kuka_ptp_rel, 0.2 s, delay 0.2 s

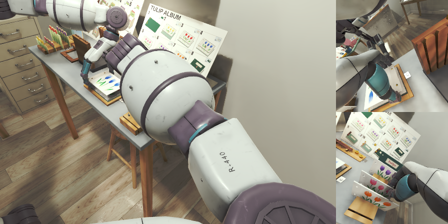R joints 132 39 -94 121 58 -78 79, 697 -17 107, 1 0 -100, 99 14 1, 0, tips 21 49 152, 33 68 154, 9 68 154. L joints 130 55 -100 96 122 -106 -129, 637 318 44, 0 -4 -100, 99 15 -1, 99, tips 21 0 153, 30 -119 154, 6 -120 154. Torso joints 295. Base. Camera 369 -446 578, 48 54 -69, 78 -62 6

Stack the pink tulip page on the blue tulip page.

R: PTP_REL {A1 0.07, A2 0.00, A3 0.05, A4 -0.01, A5 0.08, A6 -0.03, A7 -0.04}
L: PTP_REL {A1 0.39, A2 -0.11, A3 -0.98, A4 -0.06, A5 0.06, A6 0.60, A7 -0.36}
L: GRIP(84.8)
L: SET_thumb({thumb_x 0.9, thumb_y 5.0, thumb_z -0.1})
L: SET_index({index_x 0.3, index_y -2.9, index_z -0.2})
L: SET_middle({middle_x 0.0, middle_y -1.6, middle_z -0.1})
